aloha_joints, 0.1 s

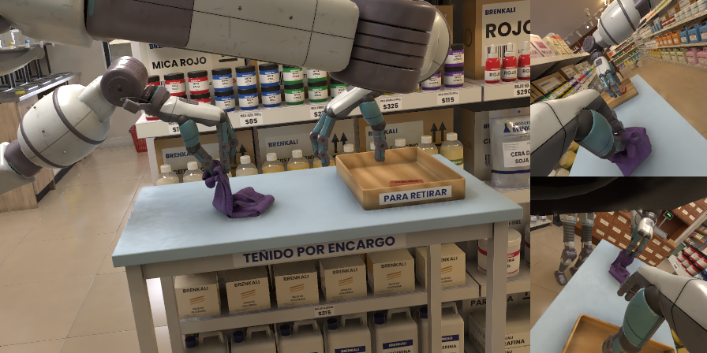R joints 83 52 -67 72 111 -93 -98, 701 -378 100, -1 0 -100, -42 91 0, 90, tips 22 3 153, 30 114 155, 6 114 154. L joints 50 21 -52 122 28 -72 17, 558 -145 108, 15 -18 -97, -63 75 -23, 0, tips 22 -45 154, 31 -65 156, 6 -63 154. Torso joints 510. Base. Camera -362 -808 406, 82 50 -28, 49 -87 -9
[0.876, 0.365, -0.904, 2.133, 0.492, -1.251, 0.304, 0.00, 0.022, -0.045, 0.154, 0.031, -0.065, 0.156, 0.006, -0.063, 0.154, 1.448, 0.913, -1.171, 1.260, 1.944, -1.619, -1.705, 0.76, 0.022, 0.003, 0.153, 0.030, 0.114, 0.155, 0.006, 0.114, 0.154, 0.510, 0.000, 0.000, 0.000]

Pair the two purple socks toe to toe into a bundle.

[0.923, 0.352, -0.918, 2.023, 0.634, -1.101, 0.147, 0.00, 0.026, -0.085, 0.135, 0.028, -0.037, 0.142, 0.007, -0.052, 0.148, 1.448, 0.913, -1.170, 1.258, 1.945, -1.620, -1.706, 0.92, 0.022, -0.008, 0.153, 0.030, 0.124, 0.155, 0.006, 0.124, 0.154, 0.510, 0.000, 0.000, 0.000]
